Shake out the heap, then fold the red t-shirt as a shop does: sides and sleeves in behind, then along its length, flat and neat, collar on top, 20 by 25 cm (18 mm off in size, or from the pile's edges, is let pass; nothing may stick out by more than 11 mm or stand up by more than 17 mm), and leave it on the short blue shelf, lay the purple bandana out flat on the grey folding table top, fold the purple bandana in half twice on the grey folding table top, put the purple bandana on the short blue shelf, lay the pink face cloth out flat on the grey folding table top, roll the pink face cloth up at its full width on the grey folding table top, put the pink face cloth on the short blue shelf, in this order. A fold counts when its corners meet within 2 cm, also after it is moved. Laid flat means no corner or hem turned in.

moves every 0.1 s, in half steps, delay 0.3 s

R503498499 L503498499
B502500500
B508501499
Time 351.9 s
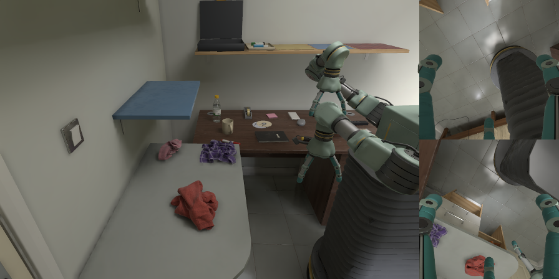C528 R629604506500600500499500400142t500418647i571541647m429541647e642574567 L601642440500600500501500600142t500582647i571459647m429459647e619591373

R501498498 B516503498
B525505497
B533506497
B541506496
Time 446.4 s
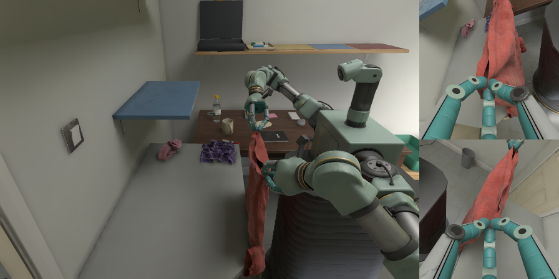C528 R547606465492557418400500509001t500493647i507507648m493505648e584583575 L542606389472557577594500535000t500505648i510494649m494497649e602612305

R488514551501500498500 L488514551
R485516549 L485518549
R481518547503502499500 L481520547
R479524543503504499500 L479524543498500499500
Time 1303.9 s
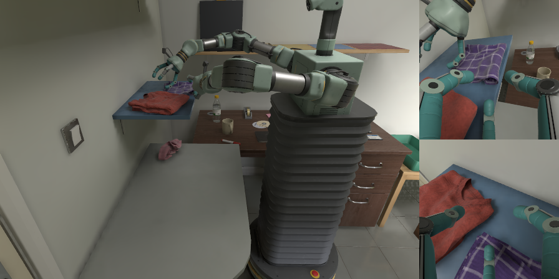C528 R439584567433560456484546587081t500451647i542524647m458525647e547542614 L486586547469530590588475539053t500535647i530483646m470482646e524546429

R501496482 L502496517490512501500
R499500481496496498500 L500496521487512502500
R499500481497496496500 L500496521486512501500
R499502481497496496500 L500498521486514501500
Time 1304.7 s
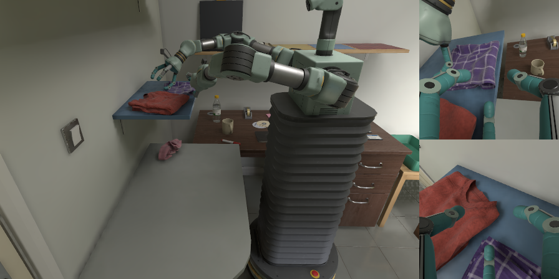C528 R438584564436560453482548586081t500451647i542524647m458525647e544543612 L486586552479540589593480531062t500539647i533480646m466480646e525538438

R499506481499494497500 L497506526486512501500e496500553
R499508481498494499500 L496510525484512500500e495508552
R499510481498494499500 L494512524484512500500
R501508482498496499500 L495510518486510501500
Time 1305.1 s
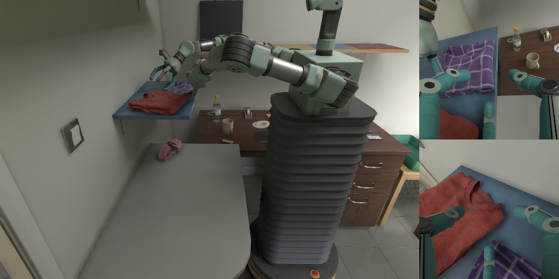C528 R437585561437560450481550585081t500451647i542524647m458525647e543545611 L485587556486547587595483525062t500539647i533480646m466480646e525534445

R501506485498498499500 L497508514490508501500
L501504507
hold
hold
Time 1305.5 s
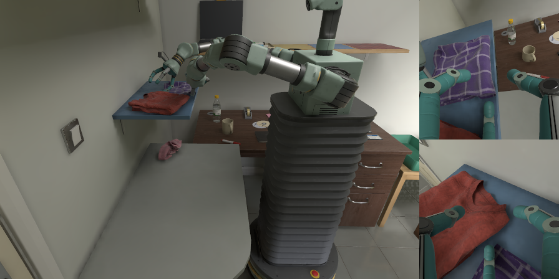C528 R436587558440560448479551583081t500451647i542524647m458525647e541547609 L484590561491555583597485520062t500539647i533480646m466480646e525534453

hold
hold
hold
hold
hold
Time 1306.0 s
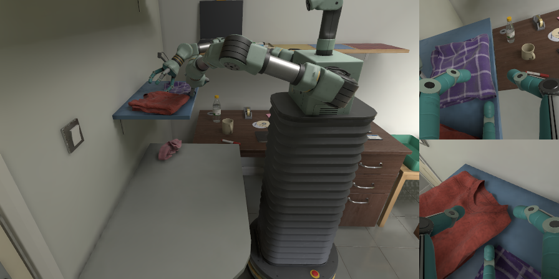C528 R436587557440560447479551583081t500451647i542524647m458525647e541548608 L484590561492556583597485519062t500539647i533480646m466480646e525534456

R503496495 L503496495
hold
L504496493
L505498496
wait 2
L503498504
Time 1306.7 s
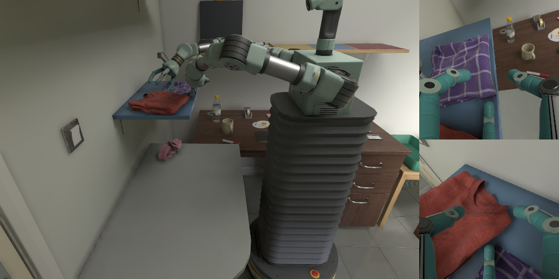C528 R436587557440560447479551583081t500451647i542524647m458525647e540548608 L484590561492556583597485519062t500539647i533480646m466480646e525534455

L504496509
L503496515
L504496518
L503496520
L505498521
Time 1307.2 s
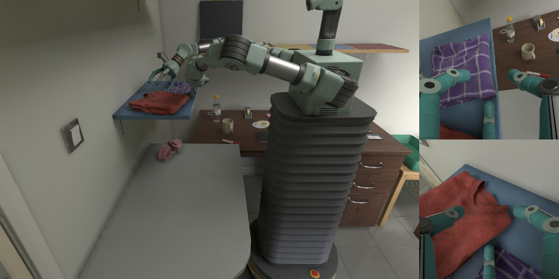C528 R436587557440560447479551583081t500451647i542524647m458525647e540548608 L484590562492556583597485519062t500539647i533480646m466480646e525534456

L506498522
L505498521
L505498521
L502498517
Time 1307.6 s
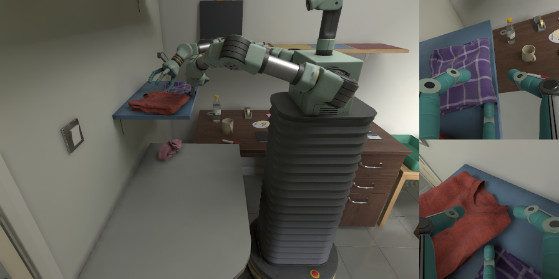C528 R436587557440560447479551583081t500451647i542524647m458525647e540548608 L484590565492556583597485519062t500539647i533480646m466480646e525535459

L500500512
L499502506
L499504502
L498504499
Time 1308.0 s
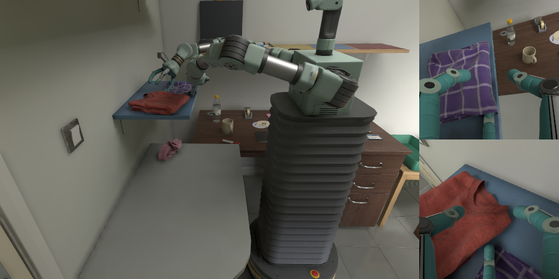C528 R436587557440560447479551583081t500451647i542524647m458525647e540548608 L484590569492556583597485519062t500539647i533480646m466480646e525535463

hold
L502502496
L504500497
L504500497
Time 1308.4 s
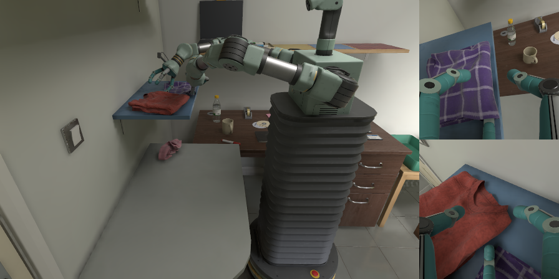C528 R436587557440560447479551583081t500451647i542524647m458525647e540548608 L483591571492556583597485519062t500539647i533480646m466480646e525537464

hold
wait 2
R504500497
R504504497 L504498497
R504508497 Lm499500501
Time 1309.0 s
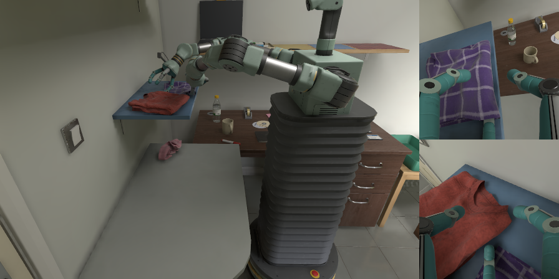C528 R436587557440560447479551583081t500451647i542524647m458525647e540548608 L483592571492556583597485519062t500539647i533480646m466480646e525537465

R505510498 L504500497
R506510497
R506508497
L504500497
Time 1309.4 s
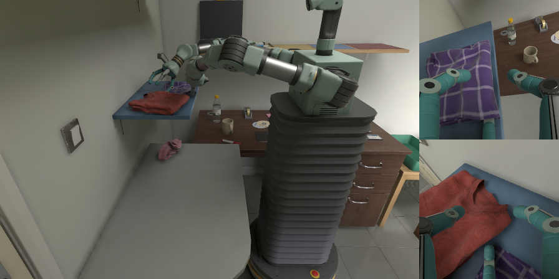C528 R436588557440560447479551583081t500451647i542524647m458525647e540548608 L483592571492556583597486519062t500539647i533480646m467481646e525537465

hold
R504498497 Lm498500500
Lm497500500
hold
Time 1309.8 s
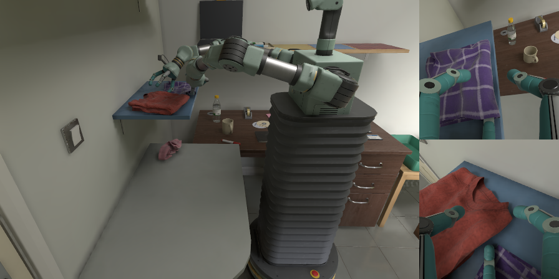C528 R437590557440560448479551583081t500451647i542524647m458525647e540549609 L483592570492556582597486519061t500539647i533480646m468481647e525537465

Lm496499500
hold
hold
Lm495499500
L504498497
Rm499500499
hold
L504498497
Rm499500500 Lm495499500
hold
Lm495499501
Lm495499501
Rm499501501 Lm495499501
hold
hold
R504498497
R504500497
R504502497
R504504497
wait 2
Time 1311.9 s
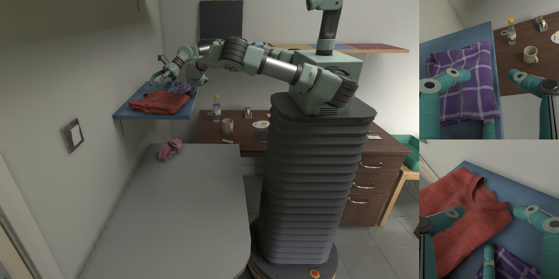C528 R437590557440560447479551583081t500451647i542524647m458524647e540549608 L483592571492556582597486519062t500539647i533480646m466480647e525537465

Lm496500500
hold
hold
Rm497503499
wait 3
R501502498
R498502499m496503501
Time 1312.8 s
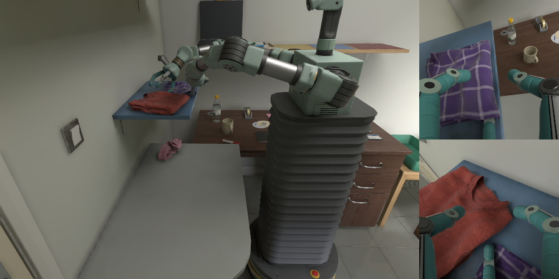C528 R437591557440560448479551583080t500451647i542524647m459523646e540549608 L483592571492556582597486519062t500539647i533480646m466480647e525537465

R496502500
R496502500m497504501
R493502501
Rm497505500
R493502501
R496502500
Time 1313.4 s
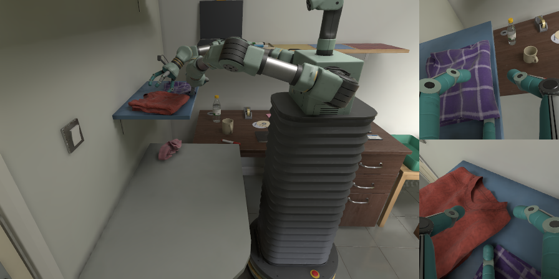C528 R436591558440560448479551583081t500451647i542524647m458523647e540550608 L484592570492556582597486519062t500539647i533480646m466480647e525537465

R495502502m497505500
R495502502
R495502502
R496502500m496506500
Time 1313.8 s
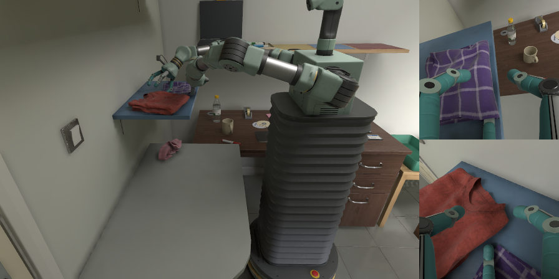C528 R434591558440560448479551583081t500451647i542524647m458523647e539551607 L483592570492556582597486519062t500539647i533480646m466481647e525537465

R496502500
R496502500 Lm497500501
R496502500
R496502500
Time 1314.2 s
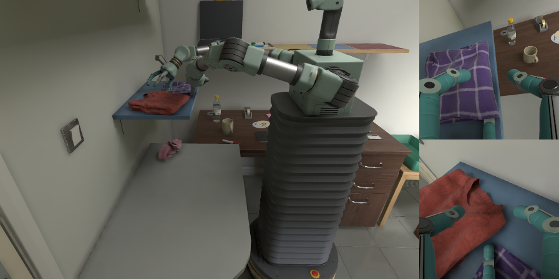C528 R433591559440560448479551583081t500451647i542524647m458524647e538551606 L483592570492556582597486519062t500539647i533480646m466481647e525537465

Lm497500500
hold
hold
hold
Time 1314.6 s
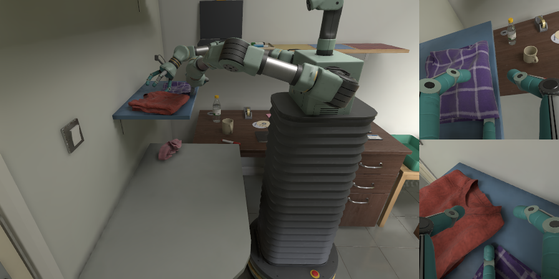C528 R432591559440560448479551583081t500451647i542524647m458524646e537552604 L483592570492556582597486519062t500539647i533480646m466481647e525537465

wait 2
R500504500
R497502501
R496502500
R496502500 Lm497499499
R496504498
R496504498m497504501
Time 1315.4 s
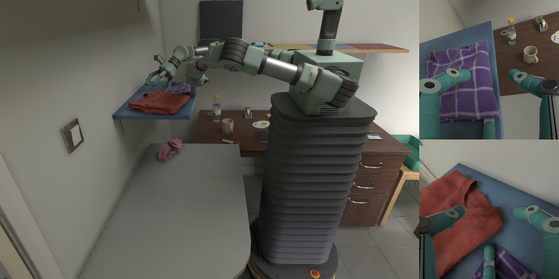C528 R431591559440560448479551583081t500451647i542524647m458525646e537552604 L483592570492556582597486519062t500539647i533480646m466481647e525537465

R496502498
R496502500m498505501 Lm497500501
R494502499
Rm499505500 Lm497501501
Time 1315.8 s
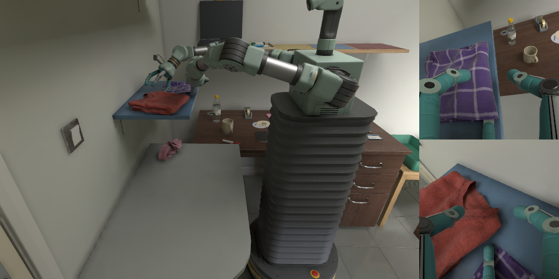C528 R431591560440560448479551583082t500451647i542524647m457524647e536553603 L484592571492556582597486519062t500539647i533480646m466480646e525537465

hold
Lm497502500
Rm500505500 Lm497503500
hold
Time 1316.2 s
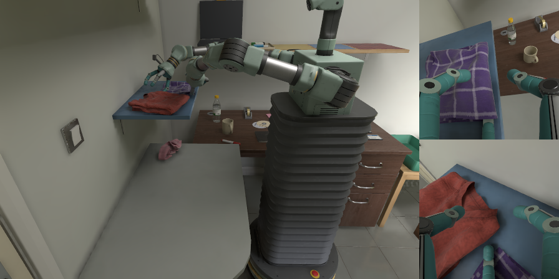C528 R430590560440561448479551583082t500451647i542524647m456524647e535553601 L483592570492556582597486519062t500539647i533480646m466479647e525537465

hold
R504500497t500495500i505503500m495508500
R506498497m495509500 Lm497503500
R507492495m494509500
R506488497m494509500
R505484498502502501500m493508500
R505482498504504500500
R506484497508506498500m496503499
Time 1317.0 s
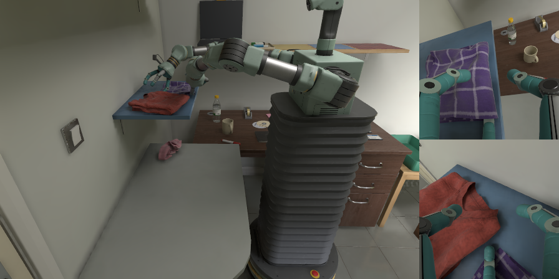C528 R430590560440560448479551583088t500447647i546526647m456526647e536552602 L483592570492556582597486519062t500539647i533480646m466480647e525537465

R508486493509510496500m499499499
R509488491512512495500m502495500 Lm497501501
R510490494512512495500m503494500 L504498497
R511490492514512496500
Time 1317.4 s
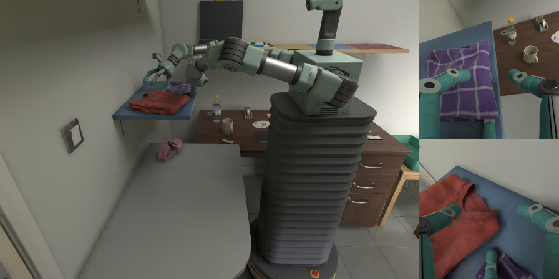C528 R430588560439562450481550585096t500447647i547527647m450534647e536550602 L483592571492556582597486519062t500539647i533480646m466482646e525537465

R511490492512512495500 Lm497500500
R511492492514512496500m501499500
R513492493512514495500 Lm497499500
R513492493512514495500
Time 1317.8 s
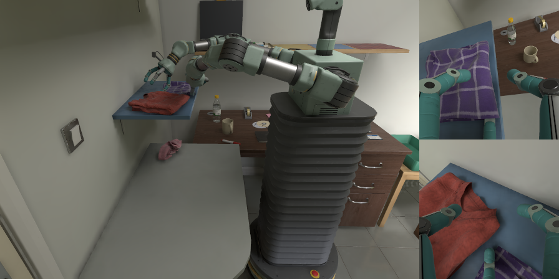C528 R431587559438567458488545589092t500447647i547527647m452528646e537544601 L483592570492556582597486519061t500539647i533480646m466482647e525537465

R513492493512512495500
R510492494511510497500 Lm498498500
R510496494509508496500
R506496497505506498500
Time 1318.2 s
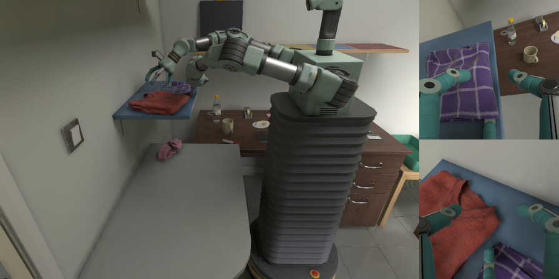C528 R432586559437571468496539592092t500446647i547527647m453527646e537538598 L483592571492556582597486519062t500539647i533480646m466482647e525537465

R506498497
hold
hold
hold
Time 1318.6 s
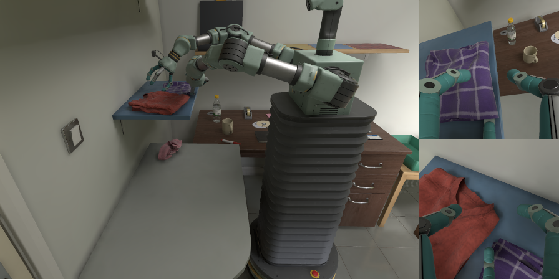C528 R433586559437574475502534594092t500446647i547527647m453527646e538534595 L483592571492556582597486519062t500539647i533480646m466481647e525537465

R496500498 Lm497498500
R489504499
R484510500
R484514500
R490516501
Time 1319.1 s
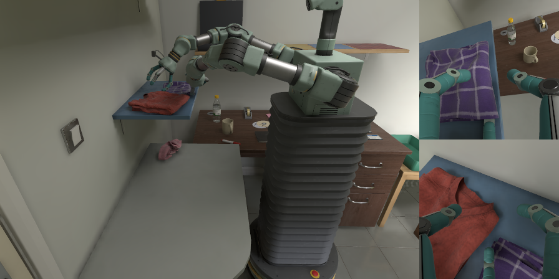C528 R433586559437574475502533594092t500446647i547527647m453527646e538534595 L483592571492556582597486519062t500539647i533480646m466481647e525537465

R496514500
R503512499
R504506497
hold
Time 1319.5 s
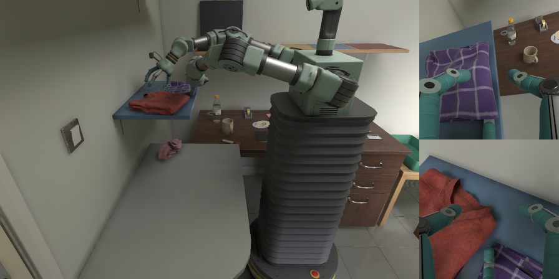C528 R430588559437574475502534594092t500446647i547527647m453527646e535537593 L483592571492556582597485519062t500539647i533480646m466481646e525537465

hold
hold
hold
R504498497
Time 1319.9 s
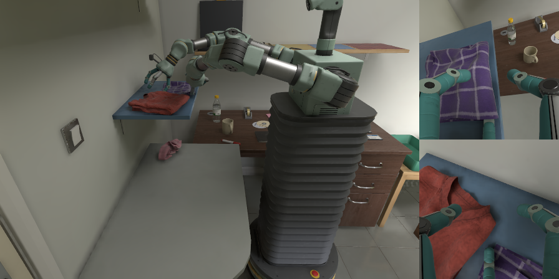C528 R429590560437574475502534594092t500446647i547527647m453527646e535539593 L483592571492556582597486519062t500539647i533480646m466480646e525537465

R504500497
R504502497
R506504497
R506504497
R505504498
R504504497
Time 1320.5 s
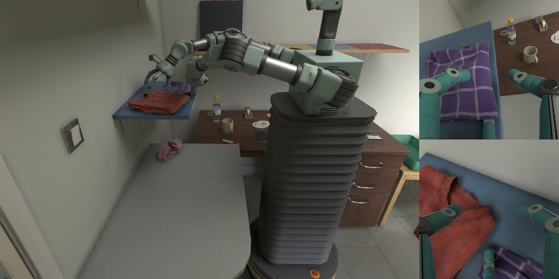C528 R429591559437574475502534594092t500446647i547527647m453527646e535539593 L483592571492556582597486519062t500539647i533480646m466480646e525537465

hold
hold
Rm498501501 Lm496499501
hold
Rm497502501
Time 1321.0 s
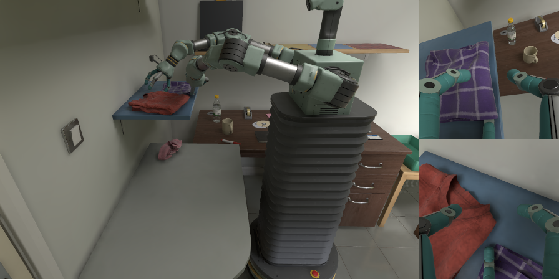C528 R430591560437574475502533594090t500446647i547527647m455526646e535539593 L483592571492556582597486519062t500539647i533480646m466480646e525537465

Rm496502501
Lm497499500
R502502496m495503500
R500502496
R499504497m495503500 Lm497500500
R497504496m495503500
R496504498m495503500
R496504498m494504500
R496504498
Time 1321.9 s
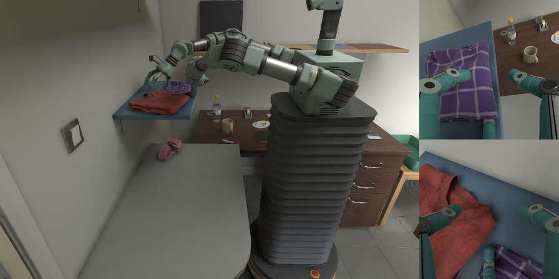C528 R429591560437574475502533594090t500446647i547527647m455526647e535539593 L483592571492556582597486519062t500539647i533480646m466480647e525537465

R496504498 Lm497500500
R494504499m495505500
hold
R494504499
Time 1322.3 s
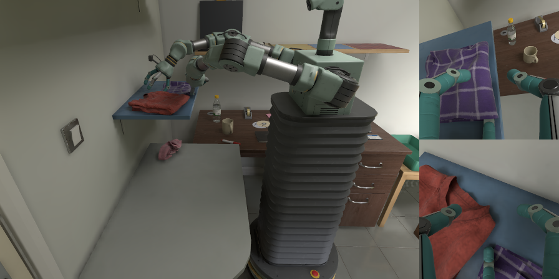C528 R429591560438574475502533594091t500446647i547527647m453526646e534540592 L483592571492556582597486519062t500539647i533480646m466480647e525538465

R496504500
R496502500m497505501 Lm498500500
R496502500
R496504498m498505501
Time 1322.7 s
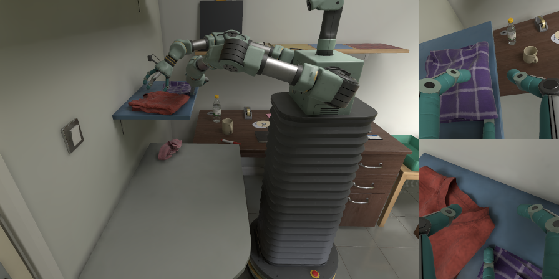C528 R428591560438574475503533594092t500446647i547527647m452526646e533541591 L483592570492556582597486519062t500539647i533480646m466480647e525538465

R498504499 Lm498501500
Rm499504500
hold
hold
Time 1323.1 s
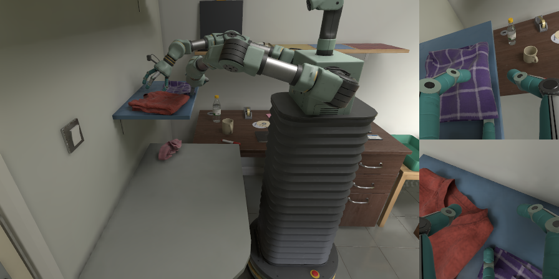C528 R427591560438574475503533594093t500446647i547527647m452527647e533542590 L483592570492556582597486519062t500539647i533480646m466480647e525538465

Rm498503500
hold
Lm499501500
hold
Rm497502500 Lm499502500
hold
R501502498
R499502497
R496502498
hold
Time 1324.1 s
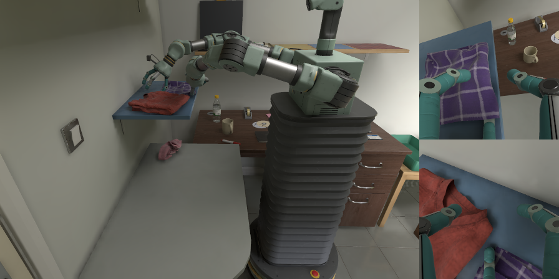C528 R427591560438574475502533594092t500447647i547527647m453527647e533542590 L483592570492556582597486519062t500539647i533480646m466481647e525537465

R498502499
R498502499
R496502498m498502501
R496502500
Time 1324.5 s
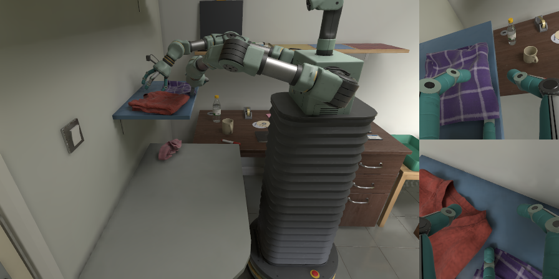C528 R426591560438574475502533594092t500447647i547527647m453527646e532542589 L483592571492556582597486519062t500539647i533480646m466481647e525537465

Lm500501500
R497504501
R498504499
R498502499
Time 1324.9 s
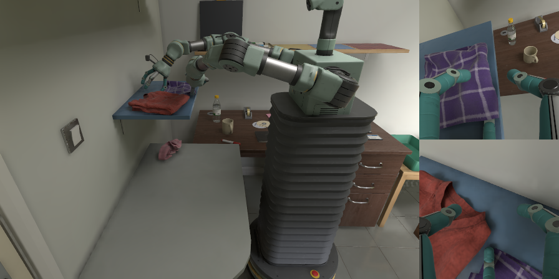C528 R425591560438574475502533594092t500447647i547527647m453527647e532543588 L483592571492556583597486519062t500539647i533480646m466481647e525537465

R499502497 Lm499500500
hold
Rm497503500
R504504497
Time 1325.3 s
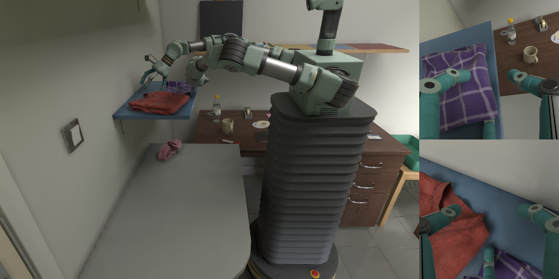C528 R424591561438574475502533594091t500447647i547527647m454526647e531544587 L483592571492556583597486519062t500539647i533480646m466481647e525538465

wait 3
Rm496503499 L501496498
L499492497
L495490497
Rm495504500 L492488498
L491490500m500499500
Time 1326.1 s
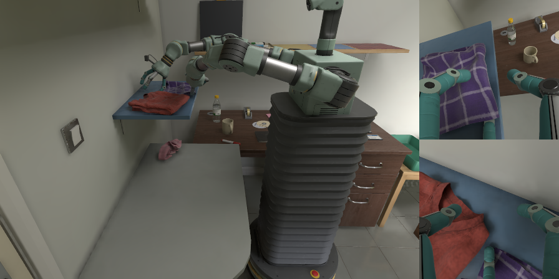C528 R424591561438574475502533594091t500446647i547527647m455526646e531545587 L483592571492556583597485519062t500539647i533480646m466481647e525538465

L490492501
L490496501
Rm495504501 L490500501
L493504501
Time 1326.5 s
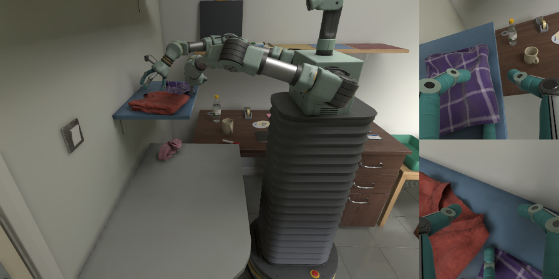C528 R424591561438574475502533594091t500446647i547527647m454527646e531545587 L482591571492556583597485519062t500539647i533480646m466481647e525538465

Rm494504501 L496504498
L499504497
hold
hold
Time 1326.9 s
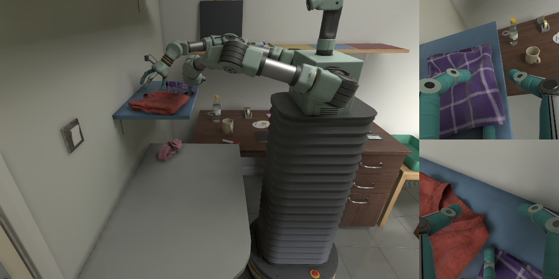C528 R424591561437574475502533594091t500446647i547527647m454527646e531545587 L480591571492556583597485519062t500539647i533480646m466480647e524539467

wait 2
Rm494504500 L504500497
L504502497
L504504497
Rm493504500 L504504497
L503504499
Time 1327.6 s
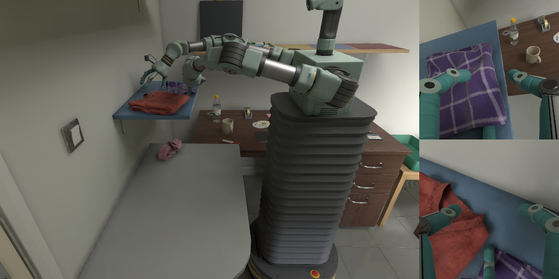C528 R424591561437574475502533594091t500446647i547527647m454527647e531545587 L479592571492556583597486519062t500539647i533480646m466480647e524540467

L503506499m499500500
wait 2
L503504499m496500501
hold
Lm495499501
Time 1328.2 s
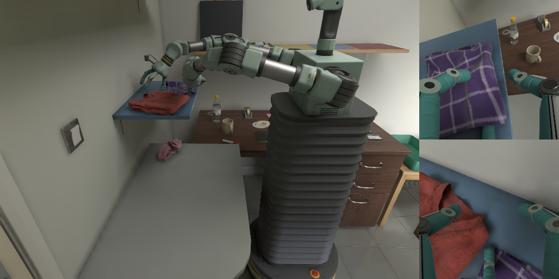C528 R424591561437574475502533594091t500446647i547527647m454527647e531545587 L479593571492556582597486519060t500539647i533480646m469481646e524540467

Lm494499501
Rm492504500 Lm493499501
hold
Lm493498501
L507504499m492498501
L507502499
L507502499m492498500
L508502498m491499500
L510504499
L511504497m491500500
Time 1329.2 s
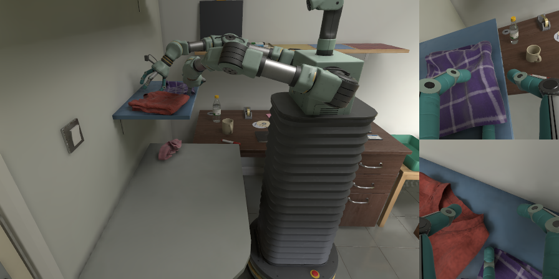C528 R424591561437574475502533594091t500446647i547527647m454527647e531545587 L479593571492556582597486519060t500539647i533480646m468481647e524540467

Rm492505499 L511502497m491500500
hold
L508502498m490501500
L508504498
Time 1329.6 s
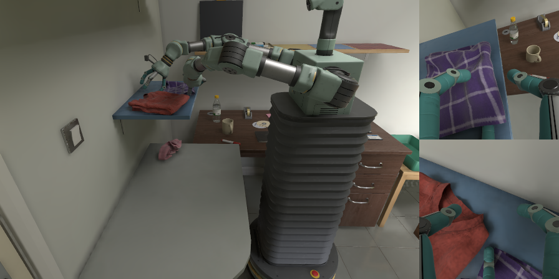C528 R424591561437574475502533594091t500446647i547527647m454526647e531545587 L480593571492556582597486519061t500539647i533480646m468479647e524540466

L511502497
Rm492505500
Lm491502501
Lm491502501
